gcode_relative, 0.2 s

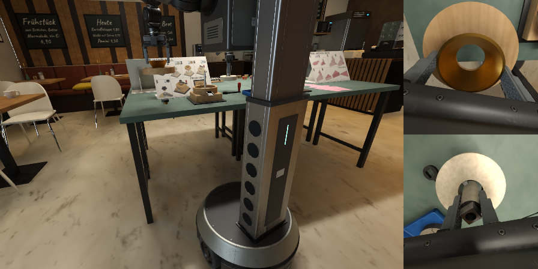R 623 -344 931, 0 0 -100, 85 -52 1, 28. L 469 253 1032, 0 0 -100, -47 -89 0, 102. Base. Camera -562 579 1049, 80 -45 -40, -50 -86 -4

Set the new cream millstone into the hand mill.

T1 G91 G1 X-18.9 Y38.1 Z18.6 A-0.2 B0.1 C-0.9 S1.4
T2 G91 G1 X0.0 Y0.0 Z0.0 A0.0 B0.0 C0.0 S92.5
